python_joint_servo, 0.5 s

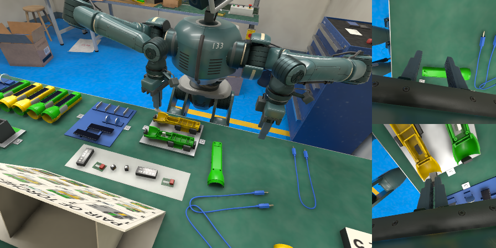R joints 122 36 -106 125 -67 79 9, 327 -106 107, 0 -1 -100, 97 -26 0, 5. L joints 120 65 -103 120 -72 96 -35, 369 271 134, 0 0 -100, 100 1 0, 44. Torso joints 258. Base. Camera 894 137 571, -72 -16 -67, -27 96 6
right.servo_j([2.133, 0.624, -1.857, 2.190, -1.168, 1.379, 0.149])
right.gripper.move(0.005)
left.servo_j([2.091, 1.139, -1.792, 2.096, -1.261, 1.680, -0.612])
left.gripper.move(0.044)
torso.move(0.258)
base.move(0.000, 0.000, 0.000)

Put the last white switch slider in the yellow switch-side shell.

right.servo_j([2.005, 0.433, -1.831, 2.105, -1.200, 1.319, 0.010])
left.servo_j([2.091, 1.141, -1.792, 2.097, -1.261, 1.679, -0.613])
